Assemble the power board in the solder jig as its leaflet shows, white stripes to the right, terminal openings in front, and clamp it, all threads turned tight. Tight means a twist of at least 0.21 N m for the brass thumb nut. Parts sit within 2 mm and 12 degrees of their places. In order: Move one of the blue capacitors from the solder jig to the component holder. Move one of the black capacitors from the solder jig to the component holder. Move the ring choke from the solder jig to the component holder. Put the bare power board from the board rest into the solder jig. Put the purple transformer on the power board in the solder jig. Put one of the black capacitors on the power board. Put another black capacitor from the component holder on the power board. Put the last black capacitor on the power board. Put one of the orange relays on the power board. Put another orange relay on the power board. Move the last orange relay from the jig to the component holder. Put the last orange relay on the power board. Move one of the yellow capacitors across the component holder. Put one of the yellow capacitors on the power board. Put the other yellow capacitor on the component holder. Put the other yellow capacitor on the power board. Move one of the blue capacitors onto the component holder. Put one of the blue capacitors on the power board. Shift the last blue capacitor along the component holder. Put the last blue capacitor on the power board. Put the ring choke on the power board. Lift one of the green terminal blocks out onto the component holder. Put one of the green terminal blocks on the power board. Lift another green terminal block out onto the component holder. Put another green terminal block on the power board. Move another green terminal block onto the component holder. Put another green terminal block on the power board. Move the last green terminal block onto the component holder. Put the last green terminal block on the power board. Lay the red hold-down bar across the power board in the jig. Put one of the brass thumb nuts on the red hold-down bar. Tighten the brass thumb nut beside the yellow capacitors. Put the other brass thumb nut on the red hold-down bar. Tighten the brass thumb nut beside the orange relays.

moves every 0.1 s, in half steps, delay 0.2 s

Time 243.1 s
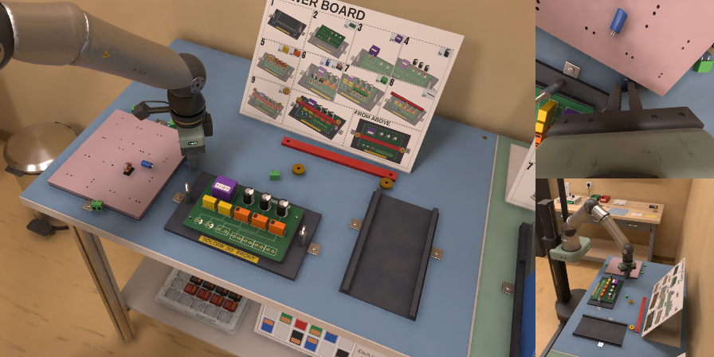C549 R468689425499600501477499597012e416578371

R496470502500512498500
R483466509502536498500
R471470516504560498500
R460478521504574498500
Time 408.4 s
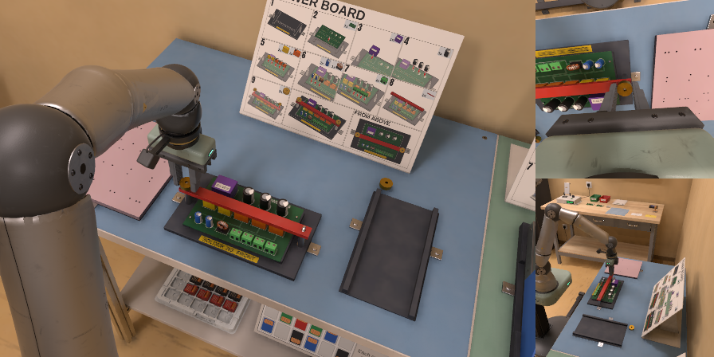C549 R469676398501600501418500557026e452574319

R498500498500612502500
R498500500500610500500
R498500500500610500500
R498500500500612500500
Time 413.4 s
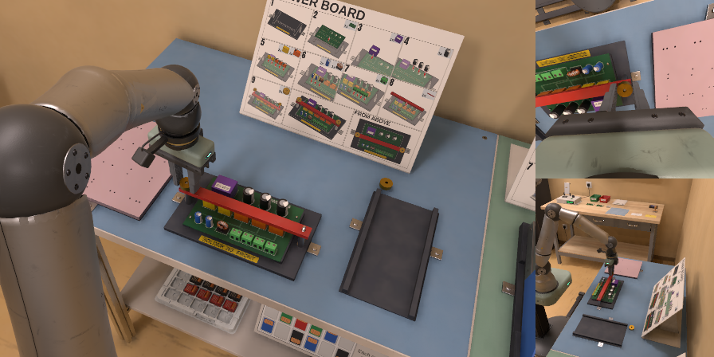C549 R469676398501600501414500552027e452575319

R498500500500504500500
hold
hold
R498500500500546500500
R500500502500584500500
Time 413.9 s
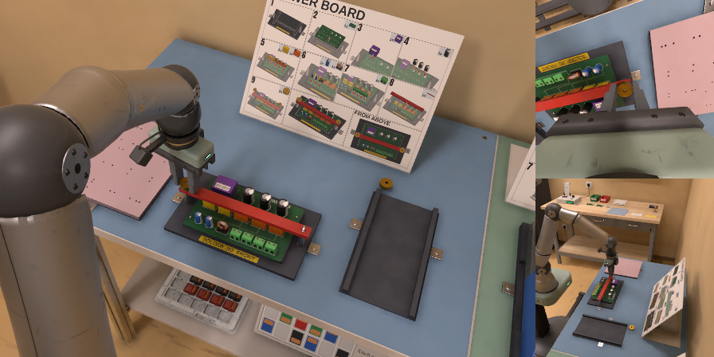C549 R469676398501600500415500553026e451575319

R500500502500562500500
hold
hold
hold
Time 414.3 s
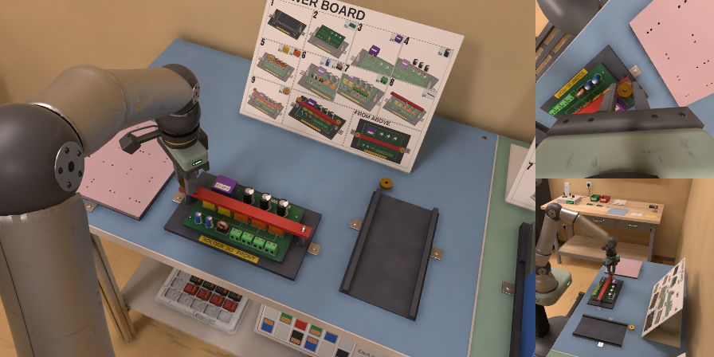C549 R469676398501600500443501582027e450575320

R498500500500544502500
R500500500500582502500
R500500500500560500500
R500500500502522500500
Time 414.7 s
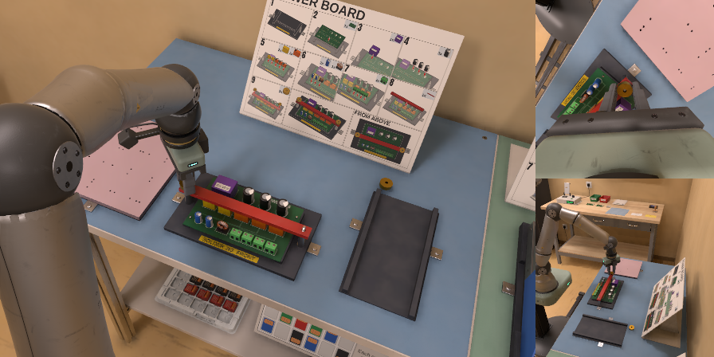C549 R468676398500600500463500593028e450575320

hold
R502500500500502500500
hold
R500500500500508500500
R500500500500544498500
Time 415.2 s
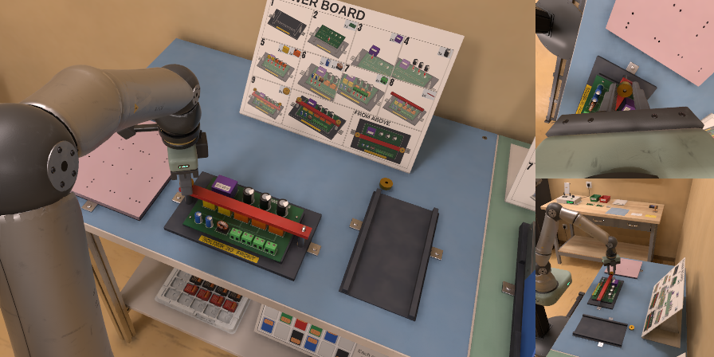C549 R468676398500600500480500598027e449575320

R500500500500576500500
R500500500500558500500
hold
hold
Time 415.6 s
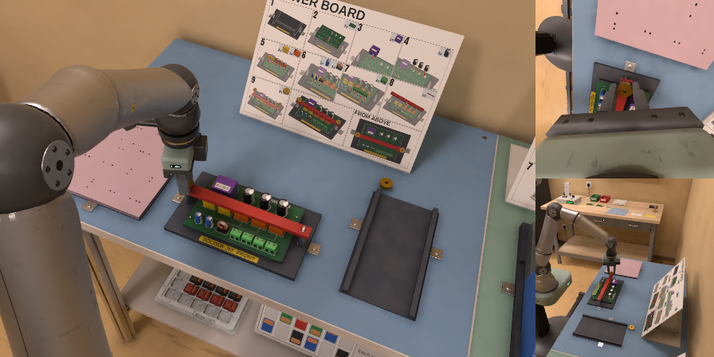C549 R469676398500600500515500599028e447575320

hold
R500500500500546500500
R500500500500582500500e480504505
R500500498500560500500
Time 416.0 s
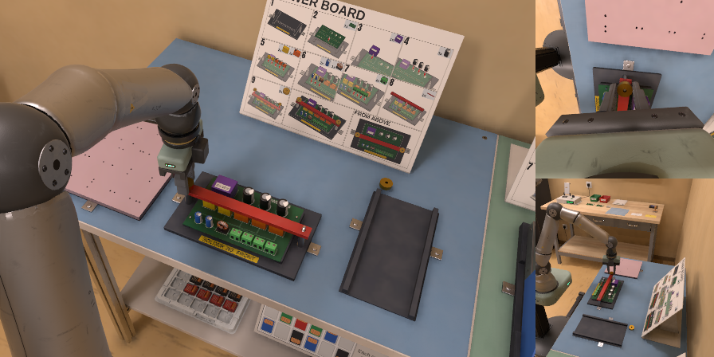C549 R469676398501600500524500597027e447575321

hold
hold
hold
R500500498498502500510
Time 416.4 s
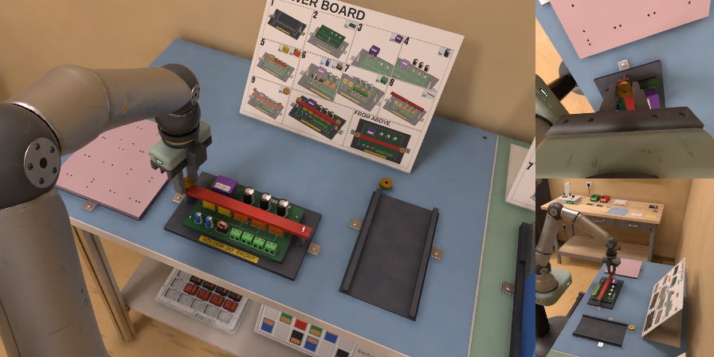C549 R469676398500600500556500583026e444576321

hold
hold
hold
hold
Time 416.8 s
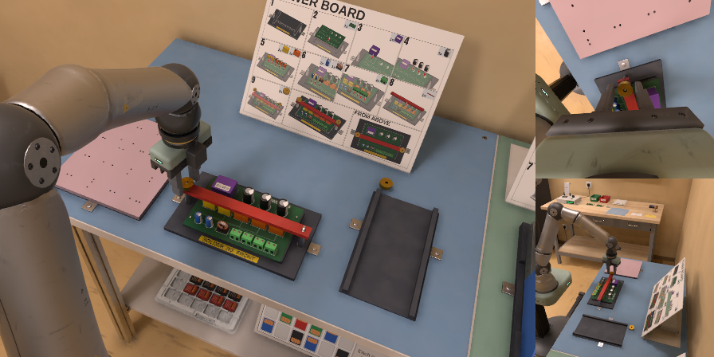C549 R469676398500600499557500582036e444576321

hold
R500496500
R502490500
R504482500500494500500
R508476501500486500500
R526480504500472500500
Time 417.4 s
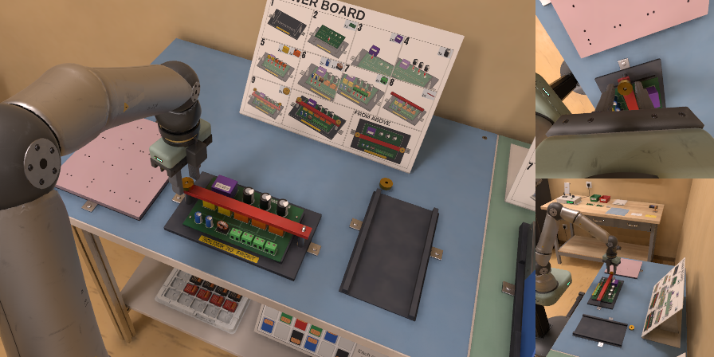C549 R469673398501600499555500583036e445575320

R547486509500458500500
R569490513500448500500
R585492514500444500505
R601496517500442500500
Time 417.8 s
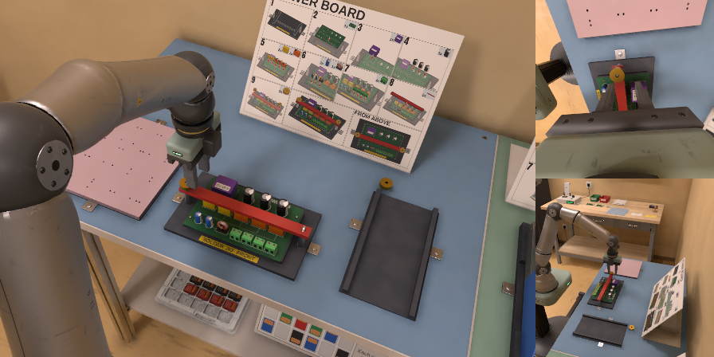C549 R479670400501600500528500596036e449576322

R613498520500438500500
R617498521500436500500
R619500521500438500500
R619504521500440500500
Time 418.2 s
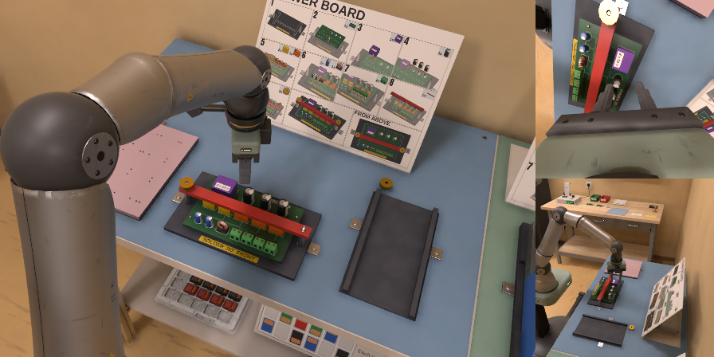C549 R503669404501600500482500598041e458580331

R619506521500438500500
R617508521500438500500
R619510521502440500500
R617512521502438500500
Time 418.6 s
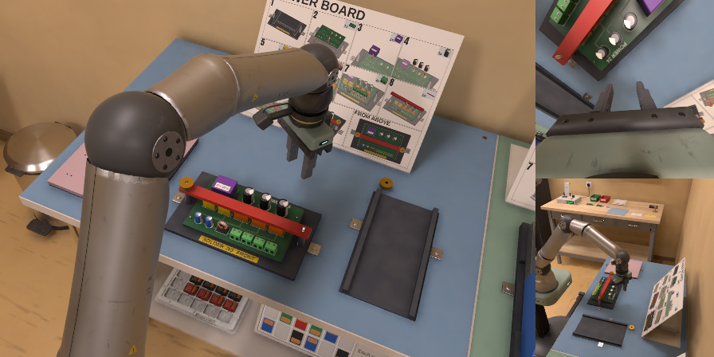C549 R529670408500600499439501579041e474588341

R617516521500436498500
R613520520500438498500
R605524520502440500500
R587528514502444500500
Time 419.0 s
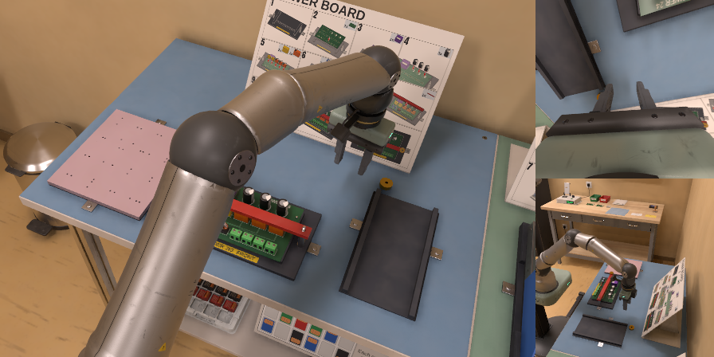C549 R555673413500600500410500543041e493602348

R567530511500450498500
R541528509500462498500
R524526506500472500500
R510518503502484500500
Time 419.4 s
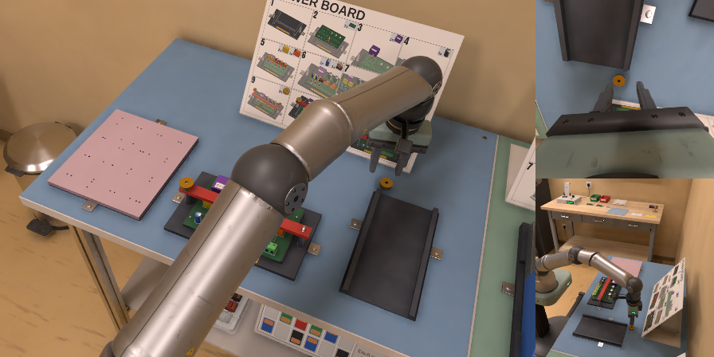C549 R570680415500600500400500507041e507617351

R504512502502494498500
R500506500
hold
hold
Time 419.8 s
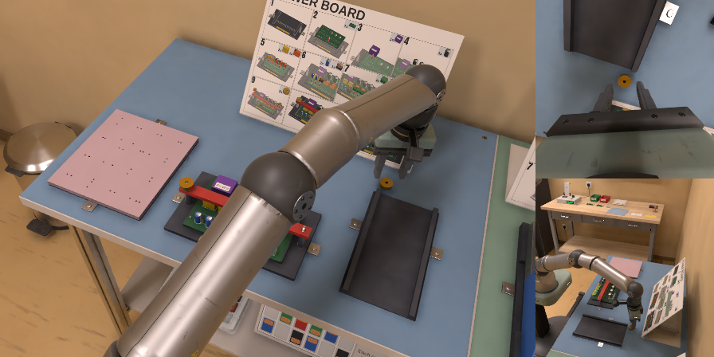C549 R572683416501600501400501499041e508618351

hold
hold
R500506500500512502500
R500516500498524502500
R502526498498522500500
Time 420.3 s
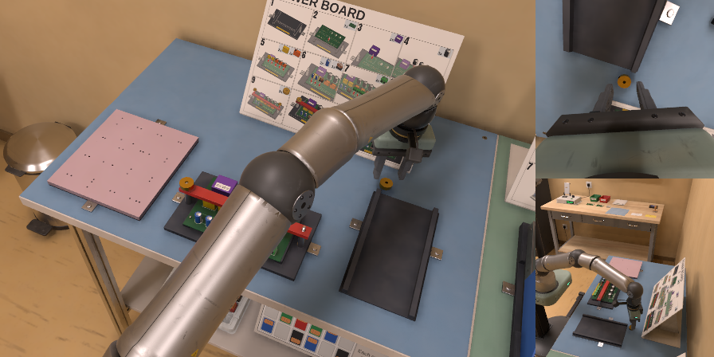C549 R571683416500600501400500500041e508619351

R500532500500516500500
R500524500500510500500
R500514500
R500506500
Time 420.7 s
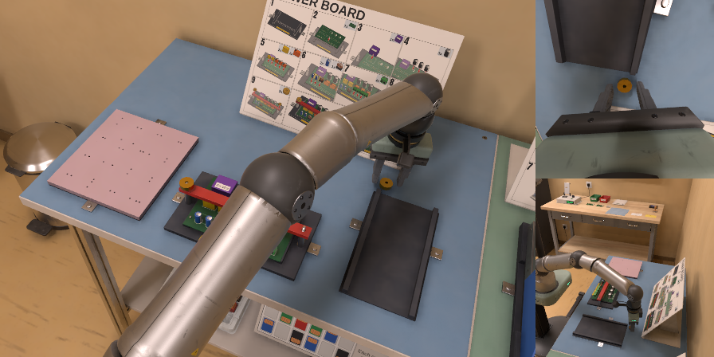C549 R572689416500600500401500515041e508620352

hold
hold
R500498500500500500460
R500500500500500500460
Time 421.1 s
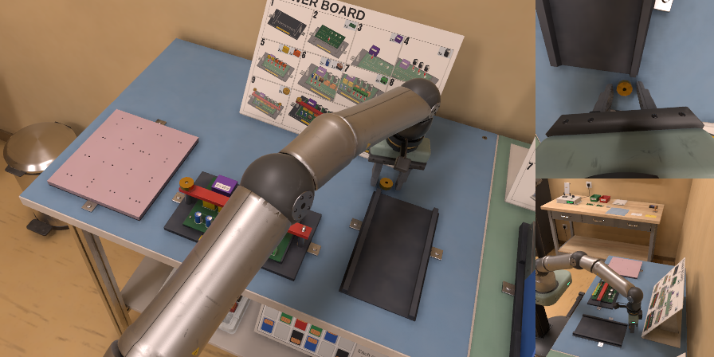C549 R572690416500600500401500516041e508621352

R500500500500500500460
R500500500500500500490
R500500500500500500490
R500500500500500500490
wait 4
R500496500
R500490500
R500480500
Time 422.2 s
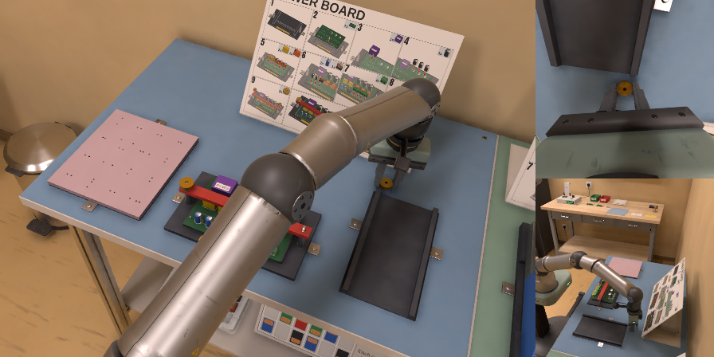C549 R572690416500600500401500516027e508621352

R500472500500498500500
R496464496500492500500
R490458493500486500500
R479454484500478500500e477458488
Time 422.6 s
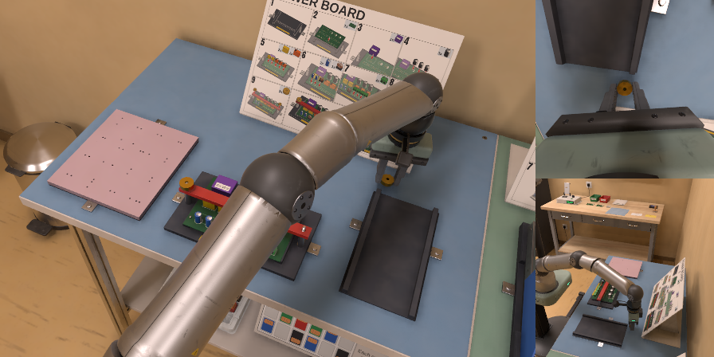C549 R572686416500600500401500515027e508620352

R468452476500468500500e465440479
R449450460500458500500e453416462
R434456447500452502500
R420462440500446502500
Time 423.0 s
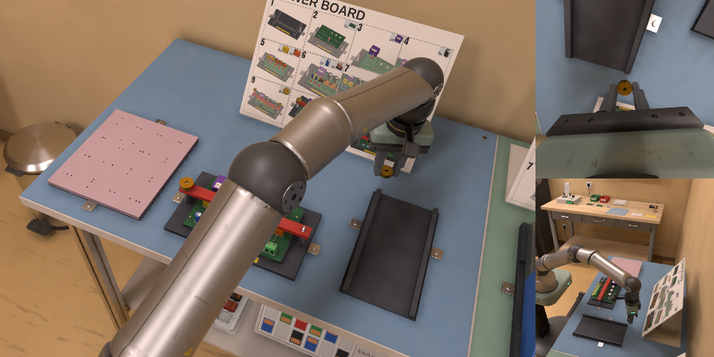C549 R566675411500600500400500494027e500605346

R416472436500444500500
R411478431500442500500
R407484429500440500500
R411492431498442502500
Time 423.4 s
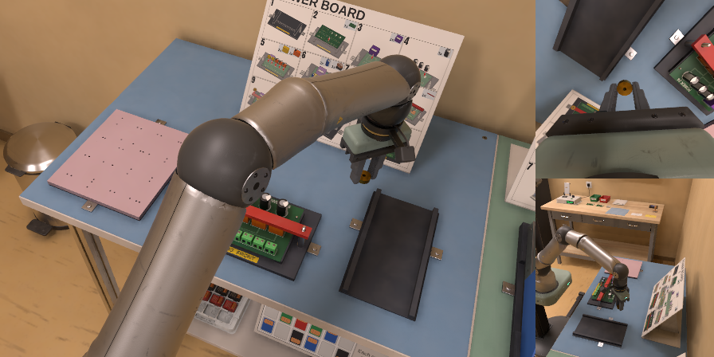C549 R548667398500600501411500454027e487585330

R418498436498444502500
R432504447500450502500
R447506458500458500500
R462510471500466500500
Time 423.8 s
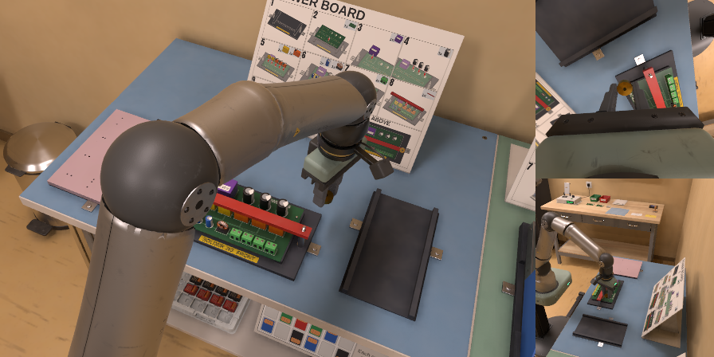C549 R531666384500600501436500423027e478577318

R475512480500472500500
R487512489500482502500
R496510498
R500504500500498500500
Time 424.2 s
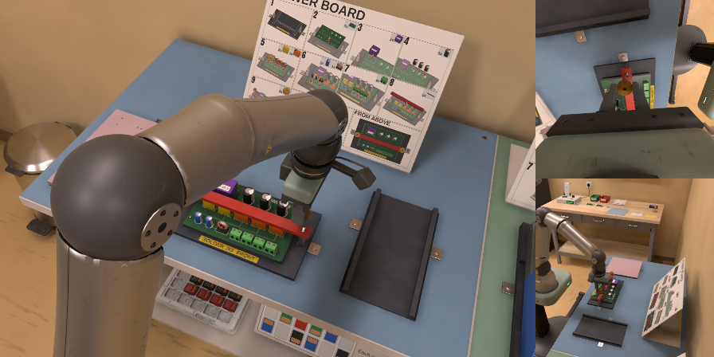C549 R522668377500600501460501408027e473573310

hold
hold
hold
R500500500
